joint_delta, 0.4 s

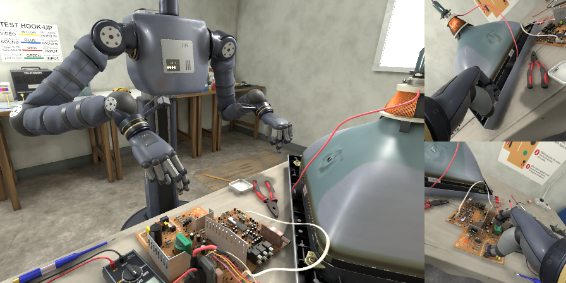R joints 10 48 -24 124 30 -60 45, 491 -202 823, 14 26 -95, 98 6 17, 58, tips 15 13 125, 23 87 126, 7 85 125, -10 40 66, -22 39 59. L joints -17 18 -5 135 3 -62 15, 435 225 802, 32 0 -95, -95 5 -32, 0, tips 21 -44 80, 18 -47 124, 6 -44 75, -10 -40 66, -22 -39 60. Torso joints 644. Base. Camera 955 -409 1108, -78 53 -34, 55 83 2

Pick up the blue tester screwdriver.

R363701632500679627459473t500510500i500481500m500486500r500500499l500500500 L501500500500499499500501t500500500i500500500m500501500r500500500l500500500 B500500500
